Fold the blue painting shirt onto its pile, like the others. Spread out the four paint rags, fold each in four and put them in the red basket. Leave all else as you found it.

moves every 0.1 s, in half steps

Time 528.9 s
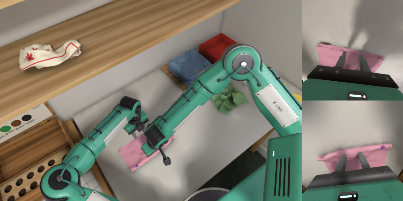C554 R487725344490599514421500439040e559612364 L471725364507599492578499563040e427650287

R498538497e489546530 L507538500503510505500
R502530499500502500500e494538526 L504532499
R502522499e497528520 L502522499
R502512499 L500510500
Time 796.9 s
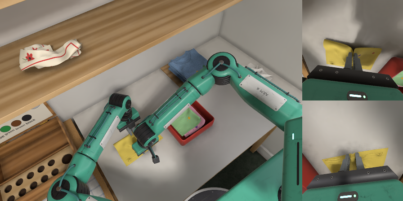C554 R477732346491599511421500439019e555641384 L462723366510599486580500560006e426667285

hold
hold
hold
R503508500500500500492
R503508500500500500492
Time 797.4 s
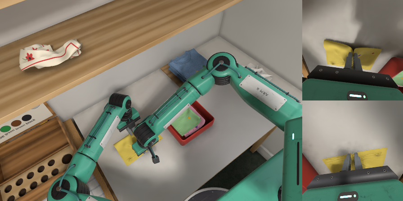C554 R477732346491599511421500439012e555641384 L462723366510599486580500560006e426667285

R504508499500500500494
R504508499500500500494
hold
hold
R503506500
R503504500
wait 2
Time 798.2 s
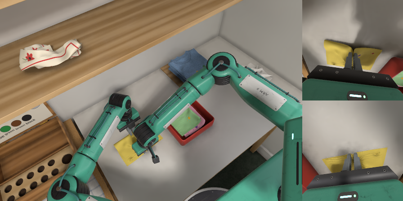C554 R477732346491599511421500439009e555641384 L462723366510599486580500560006e426667285

R504494499 L502496499
R504482499500502500500 L502490499
R503466498 L503480498
R504454495 L505474497
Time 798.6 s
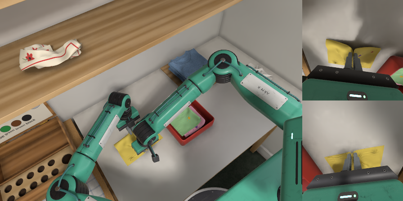C554 R477727346492599511420500440008e556639385 L462720365510599487580500560006e425666285

R505446494500502500500e508466501 L507468495500502500500
R508444494e511462502 L508464494
R507442493e510462500 L507458493500502500500
R507442493500502500500e510466500 L507456493500502500500
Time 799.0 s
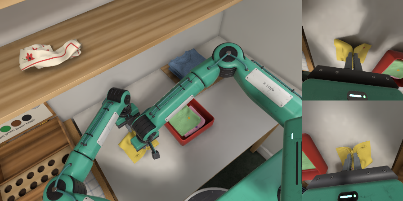C554 R478714345492599511420500440008e558631385 L463712364510599487581500559006e424663285

R507444490e509468499 L511452492
R511444487500502500500e508468497 L513446491500502500500
R512444486500502500500e512468499 L515444490500502500500
R514446488e512468499 L517448490
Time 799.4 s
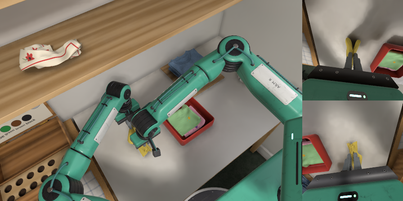C554 R480702342492599511419500442008e560624384 L466700362510599487581500558006e424658285

R520452491500502500500 L524452493500502500500
R525458494500504500500 L527458496500504500500e504468512
R526470499 L525468497e504460512
R522480499 L520480498e503466510
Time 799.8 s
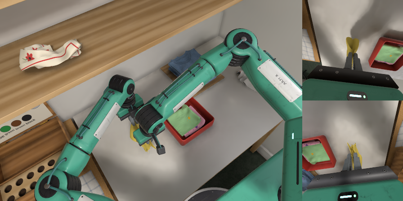C554 R484694342492599512418500443008e564618385 L470692361509599486582500557006e424651286

R512490499 L512490499
hold
L502500499
hold
